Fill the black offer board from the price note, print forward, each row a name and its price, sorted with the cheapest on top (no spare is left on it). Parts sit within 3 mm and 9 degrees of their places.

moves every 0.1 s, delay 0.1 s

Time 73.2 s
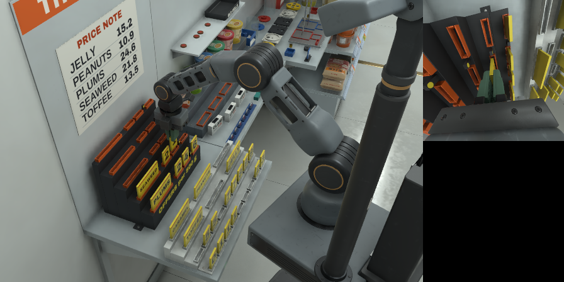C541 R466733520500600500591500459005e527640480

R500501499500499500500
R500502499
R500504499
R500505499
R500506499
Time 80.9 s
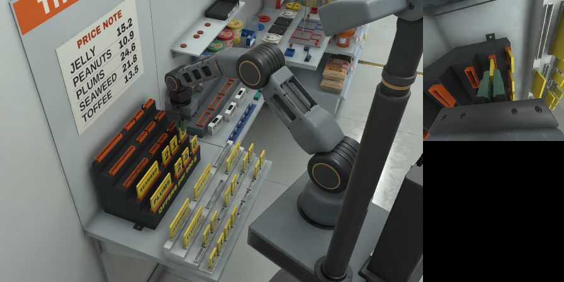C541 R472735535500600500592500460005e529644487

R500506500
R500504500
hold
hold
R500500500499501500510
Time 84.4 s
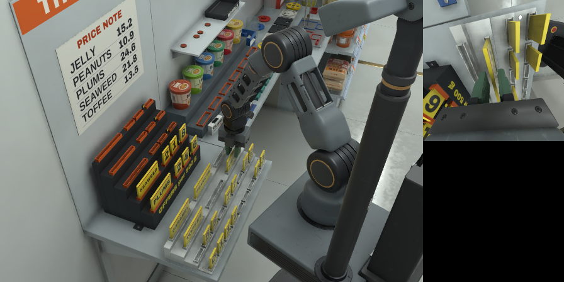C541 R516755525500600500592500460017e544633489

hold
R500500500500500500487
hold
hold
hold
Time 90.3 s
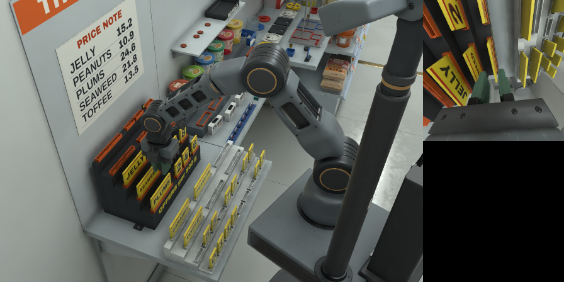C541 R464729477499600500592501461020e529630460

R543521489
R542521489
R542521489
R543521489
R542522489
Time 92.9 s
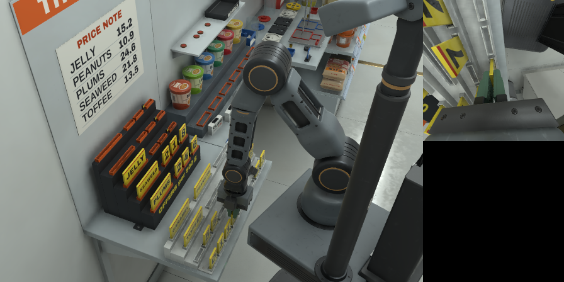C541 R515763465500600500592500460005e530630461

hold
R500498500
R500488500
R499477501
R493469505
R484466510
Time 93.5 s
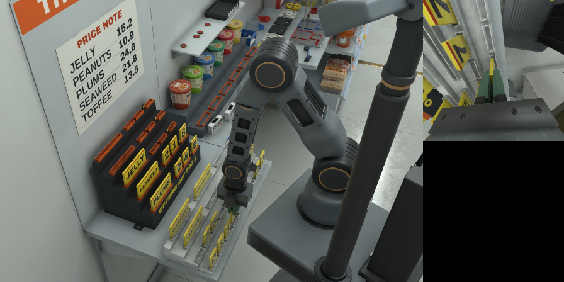C541 R515758465500600500592500460005e535626460

R476465516
R470464520
R467467523
R465471526
R463474527
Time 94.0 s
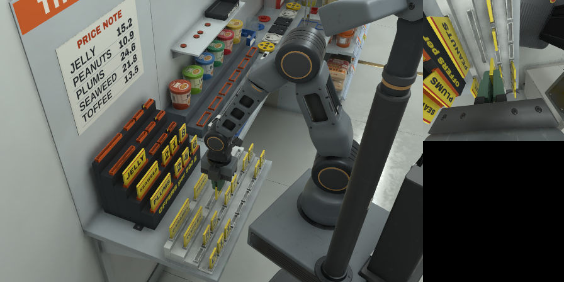C541 R502739474500600500592500460005e547619458

R462475528
R462478529
R462480530
R461482530
R461483530
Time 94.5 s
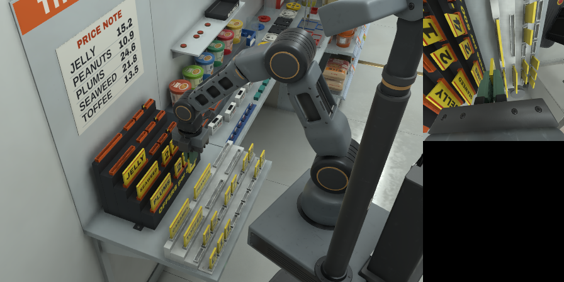C541 R480725489500600500592500460005e541623463

R460486531
R460489532
R462496530
R465503526501500500500
R474511518
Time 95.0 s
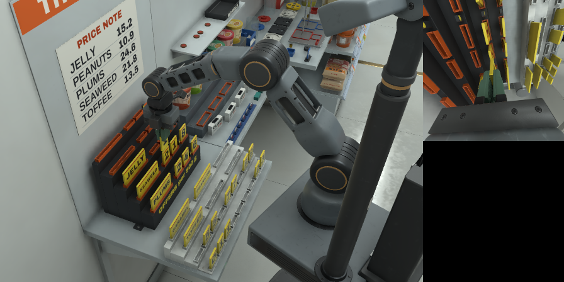C541 R458719505500600499592500460005e528635471

R485514510
R494509505
hold
hold
hold
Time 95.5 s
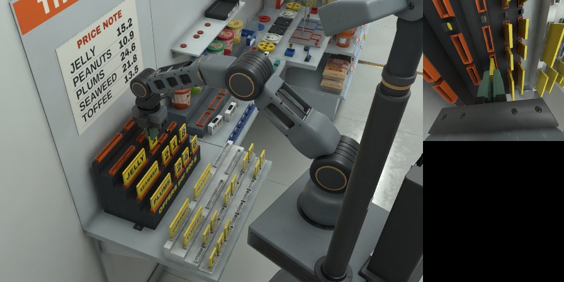C541 R451723511500600500592500460005e521644475

R500501499
R500504499
R500505499
R500505499
R500506500
R500506500
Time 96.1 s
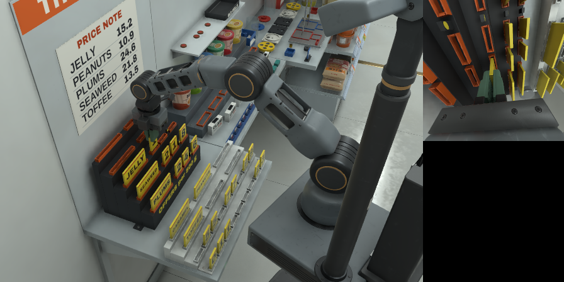C541 R450725510500600500592500460005e521644475

R500506500
R500505500
hold
hold
hold
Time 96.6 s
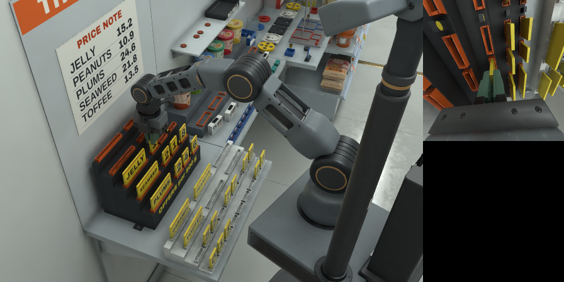C541 R450728510500600500592500460005e520645475

R500499500500500501510
R500499500500500501508
hold
hold
R500495500500500500505
R500484500
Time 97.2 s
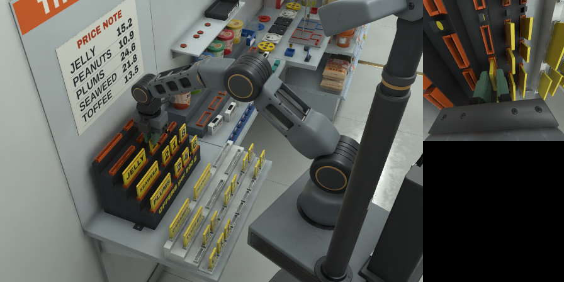C541 R450727510499600500592501460013e521644475

R504480494
R512487481
R518498470
R522507463
R525512460
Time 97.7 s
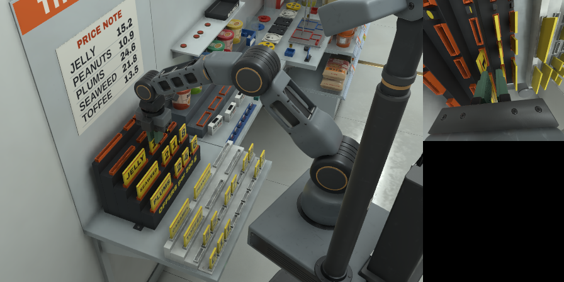C541 R455722503499600500592501460013e526637470

R526514459
R525515460
R525516461
R525516461
R525516461
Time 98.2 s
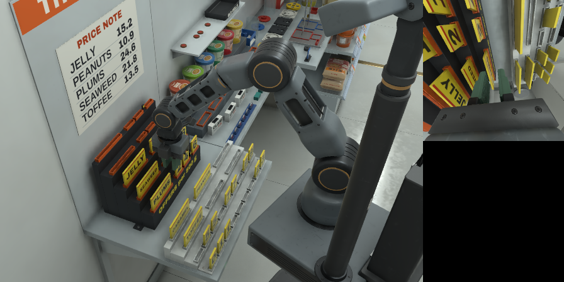C541 R471730479499600501592501460020e534626459

R525518461499500499500
R524519461
R524519462
R524520462
R522521463
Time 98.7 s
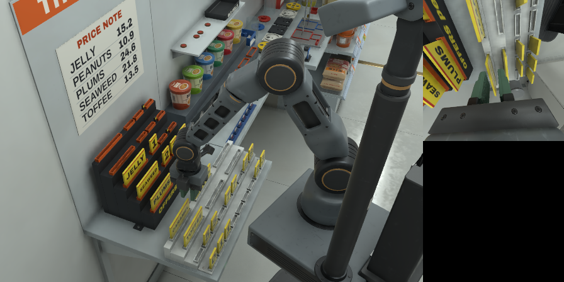C541 R484740460500600500592500460020e536624452

R520522467
R516521474
R511519482
R506514490
R502507497
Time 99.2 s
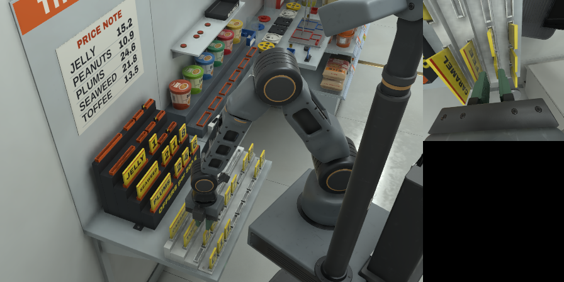C541 R494751444500600501592500460020e533626445

hold
hold
hold
R500507500
R501514500500500501493
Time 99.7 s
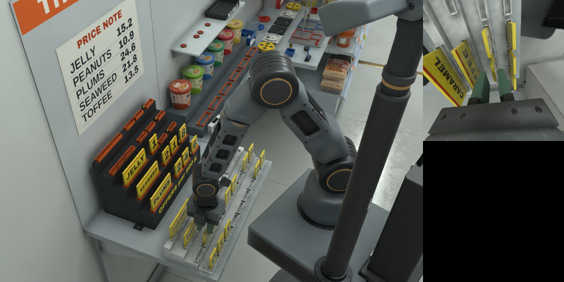C541 R495753444500600500592500460020e531627445

R500514500
R500510500
R500505500
hold
hold
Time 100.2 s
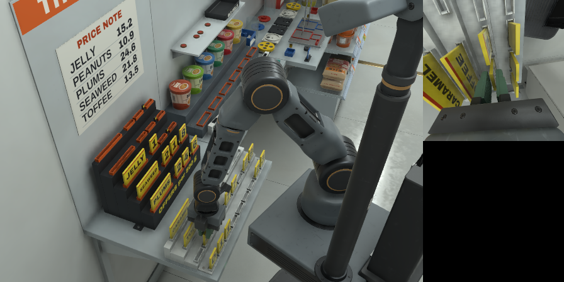C541 R495759444499600500592501460013e527630445

R501500500500500500487
hold
hold
hold
R500494501
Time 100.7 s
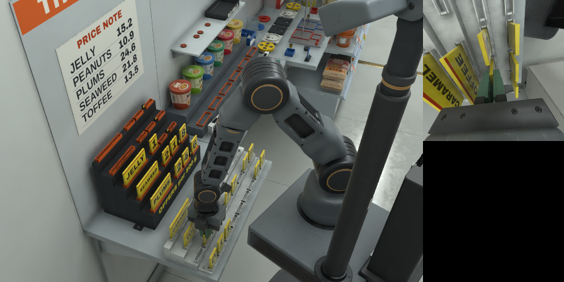C541 R495759444499600500592501460005e527630445

R500483501
R498472502
R494465505
R490462513
R486461523
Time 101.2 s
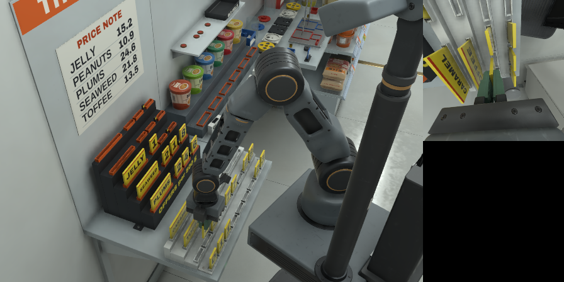C541 R494748445499600500592501460005e535624446

R484466532
R482474539
R481481543
R481486546
R482489547
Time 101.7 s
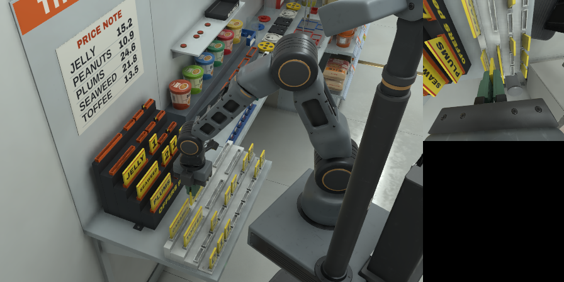C541 R483730465499600499592500460005e542621454

R482489547
R482489547
R482489547
R482489547
R482489546
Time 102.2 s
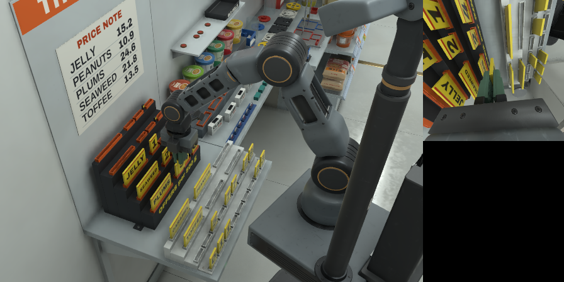C541 R473725488499600499592500460005e537625463

R482489547
R482490547
R481494545
R481500541
R483507533
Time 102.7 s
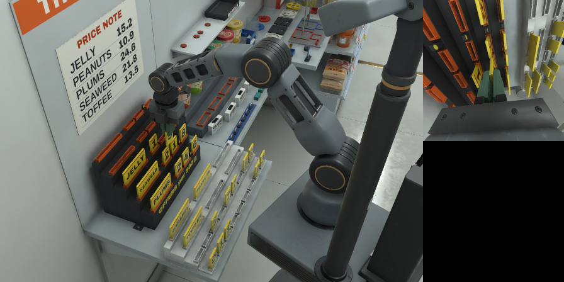C541 R462719513499600499592500460005e530635475

R486512521501500500500
R491511510
hold
hold
hold
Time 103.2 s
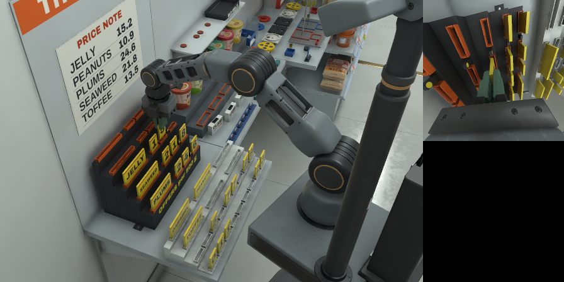C541 R456723523500600500592500460005e524645481

hold
R499501500
R499502499
R499504498
R500505499
R500506500
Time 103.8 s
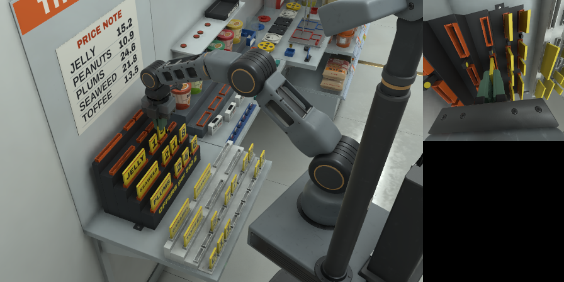C541 R456724523499600500592501460005e523645481

R500506500
R500505500
R500505500
R500504500
hold
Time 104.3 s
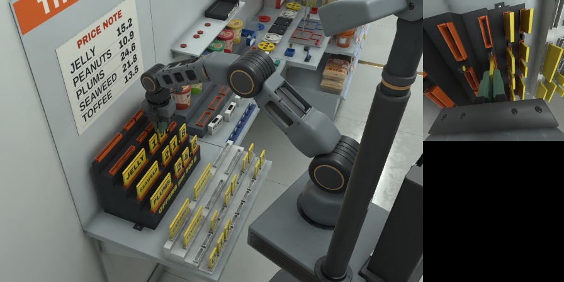C541 R456727523499600500592501460005e523646481

hold
R500500500500500499510
R500500500500500499508
hold
hold
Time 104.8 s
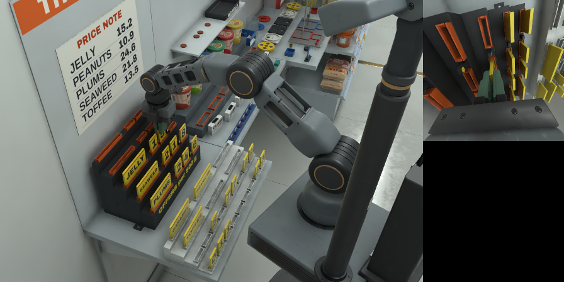C541 R456728523500600500592500460005e522647481

hold
hold
R500500500500500500507
R500493500
R500482500
R510481499
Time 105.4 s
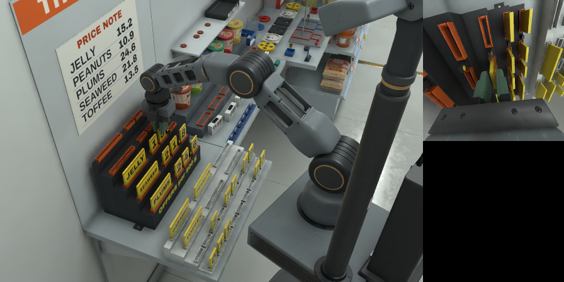C541 R456726523500600500592500460019e523646481

R526490497
R539502496
R545510495
R548515495
R548517495
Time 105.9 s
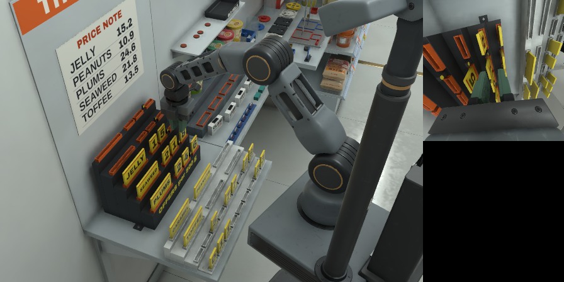C541 R473725521500600500592500460020e532635478

R548518495
R547518495
R547518495
R547519496
R547520496
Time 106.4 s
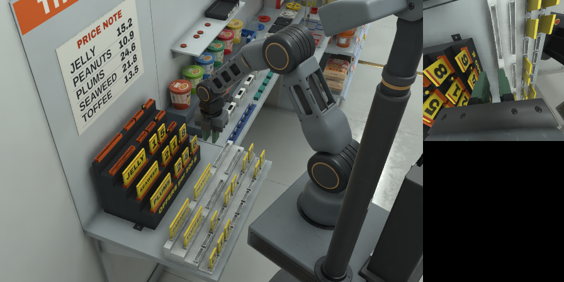C541 R500735519500600500592500460020e544627477

R546521496
R546522495
R545522495
R542523495
R538524495
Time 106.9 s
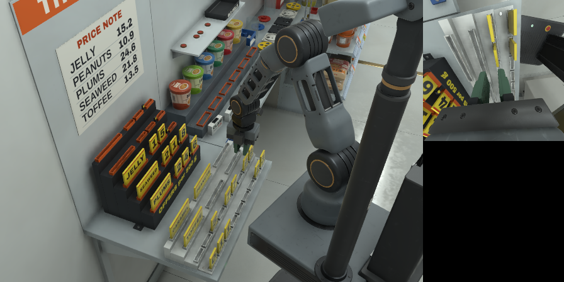C541 R525747518500600500592500460020e551625481

R529522497
R519520498
R509513499500500500500
R503505499
hold
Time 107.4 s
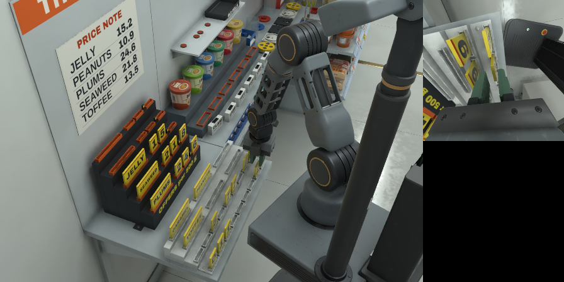C541 R537757517500600500592500460020e553629488

hold
R500501500
R500507501
R500513501500500500493
R500514501
R500511501
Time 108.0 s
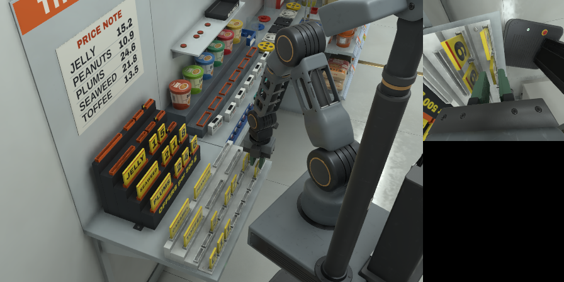C541 R537760517500600500592500460020e552631491

R500506500
hold
hold
R500499500500500500487
hold
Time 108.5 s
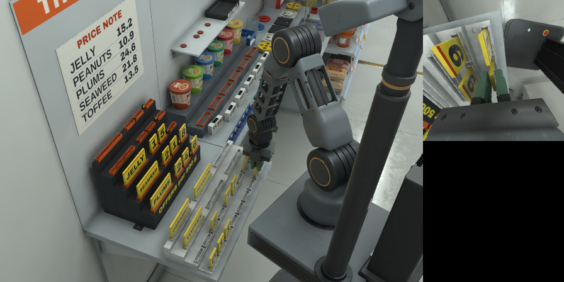C541 R537763517500600500592500460013e551633493

R500500500
hold
R500498500
R500488500
R499477500
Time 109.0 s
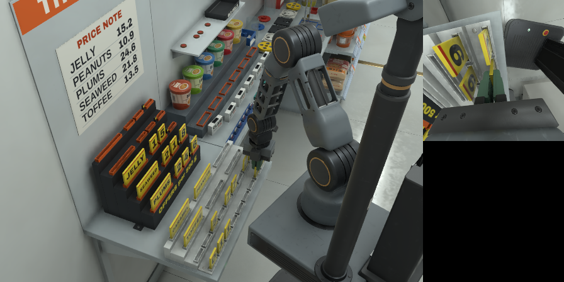C541 R537762517500600500592500460005e551633493

R496467502
R490462504
R480460506
R470461509
R463465512
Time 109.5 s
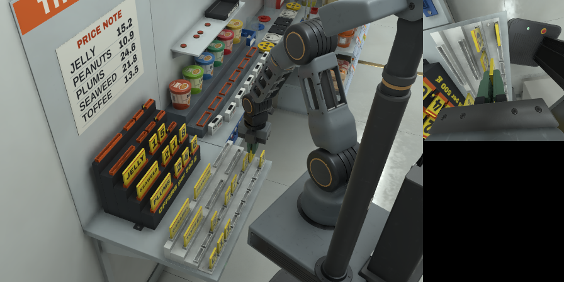C541 R530743519500600500592500460005e556623480

R459470513
R456474514
R454476514
R454479514
R453481515
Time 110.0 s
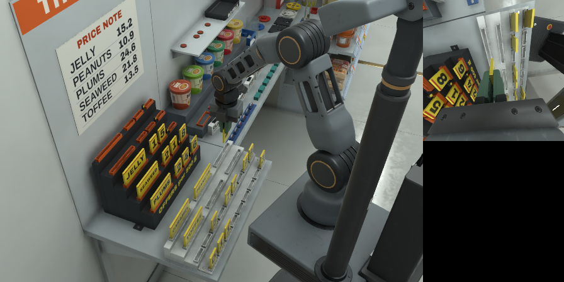C541 R504726526500600500592500460005e549624477

R452483516
R452486516
R451489516
R451493516
R454500516
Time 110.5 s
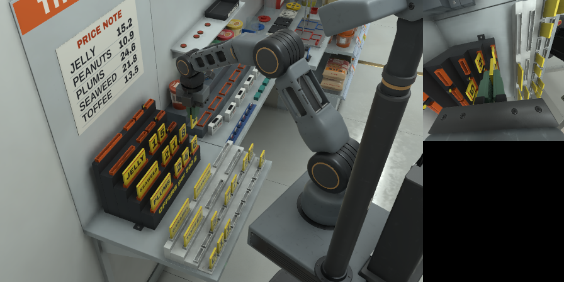C541 R477719534501600500592499460005e535635483

R459507516
R470511513
R481513508
R491508504
hold
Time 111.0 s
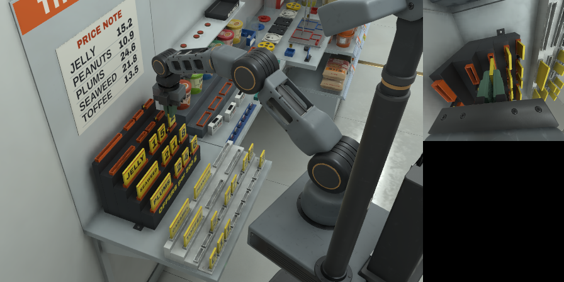C541 R463723539500600500592500460005e526648488

hold
hold
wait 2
R500502500
R501504500
R501506500
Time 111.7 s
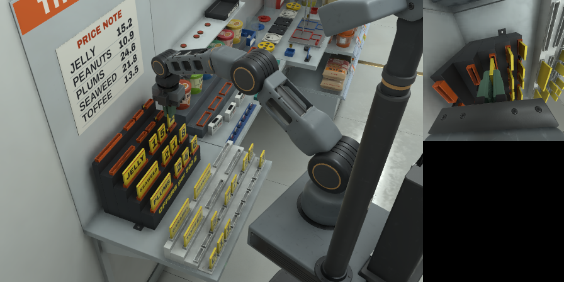C541 R462724539500600500592500460005e526649488

R500506500
R500505500
R500505500
R500505500
R500504500
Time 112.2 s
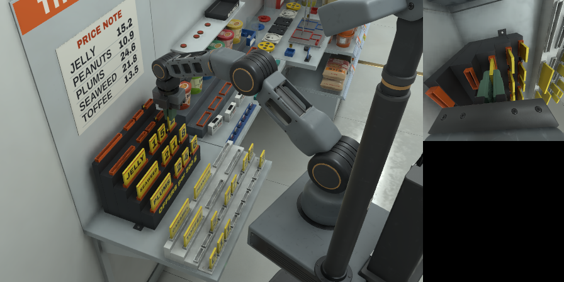C541 R462727539500600500592500460005e525650489

hold
hold
R500500500500499500510
R500500500500499500508
hold
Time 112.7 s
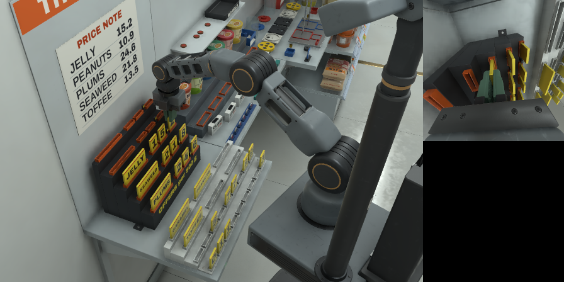C541 R462728539500600500592500461005e525650489

hold
R500498500500501500506
R500489500
R501479498
R506482485
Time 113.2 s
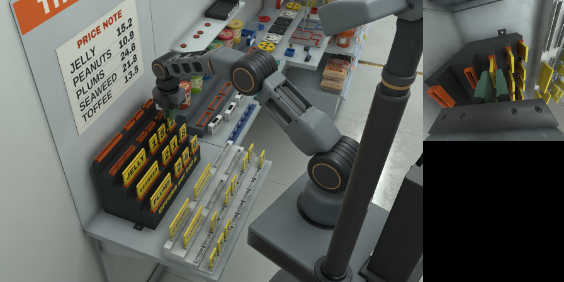C541 R462725539500600500592500460013e525650489

R512491469
R514501456
R513508449
R512512447
R511513448
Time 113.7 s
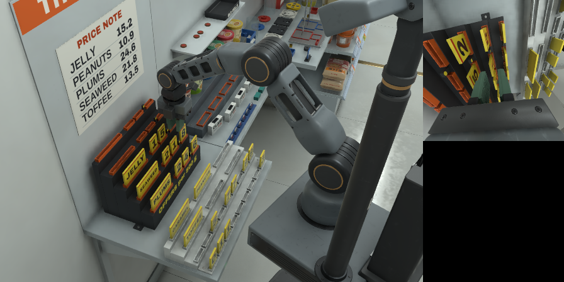C541 R469724518500600500592500460020e531635478

R511514448
R511515448
R511516448
R510516448
R510516448499500500500
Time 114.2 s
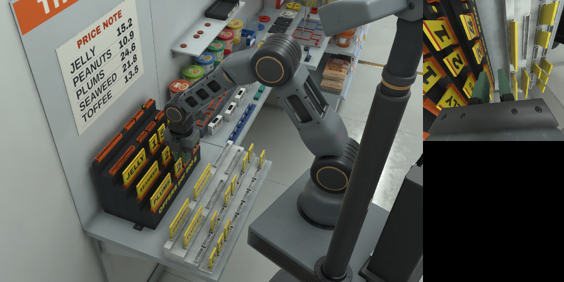C541 R477733487500600501592500460020e535626463

R510517448
R509518449
R509518450
R508518452
R507518456
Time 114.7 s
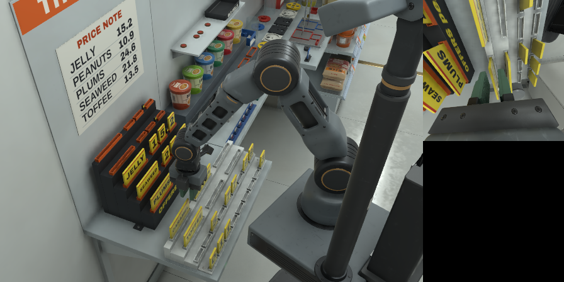C541 R482742462500600501592500460020e534625454

R506517467
R504515478
R501509489
R500503497
hold
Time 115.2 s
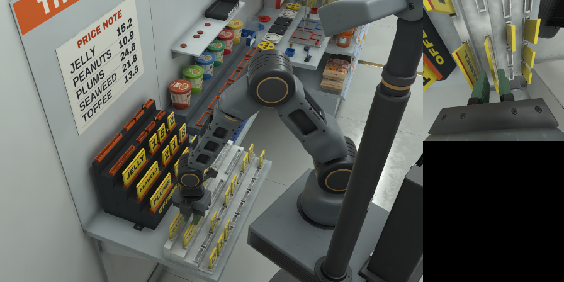C541 R485749448500600500592500460020e530627448

hold
hold
hold
R500507500
R500514500500500500493
R500514500
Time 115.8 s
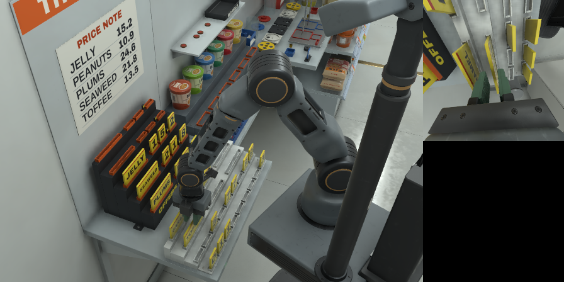C541 R485750449500600500592500460020e529628448

R500510500
R501505500
R501502500
hold
R500500500500500500487
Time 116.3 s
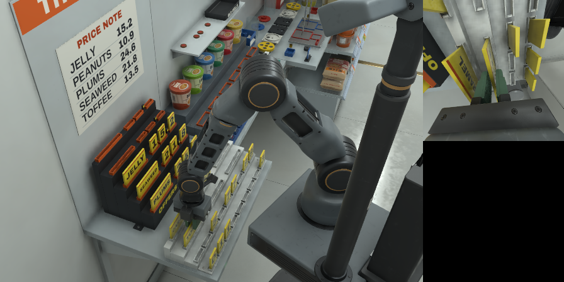C541 R485755449500600500592500460013e526631448

hold
hold
hold
R500498500
R500488500
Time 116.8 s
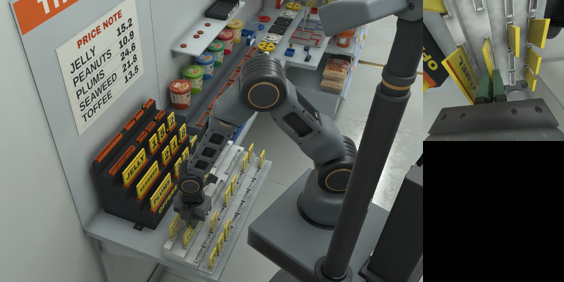C541 R485755449500600500592500460005e526631448

R499476501
R496466504
R491461507
R482458513
R474459520
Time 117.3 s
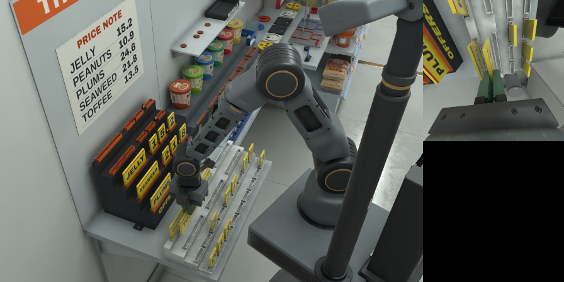C541 R482738451500600500592500460005e535624448

R468464525
R464468527
R462472528
R460475529
R459478530
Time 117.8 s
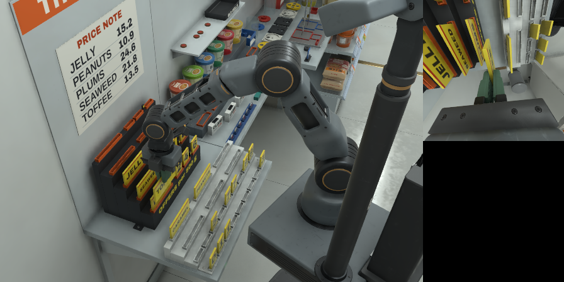C541 R463720464501600500592499460005e535625453

R459479531
R458481531
R458485531
R459491531
R463498528
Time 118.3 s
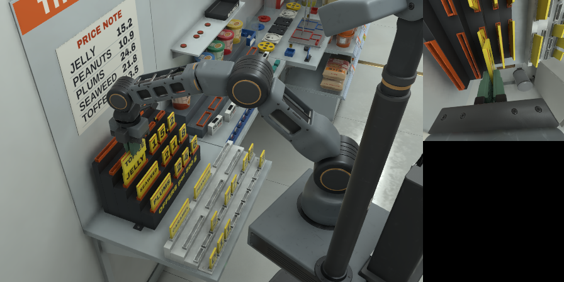C541 R439710480501600499592499460005e521638460

R475508519
R486514510
R494510504
hold
hold
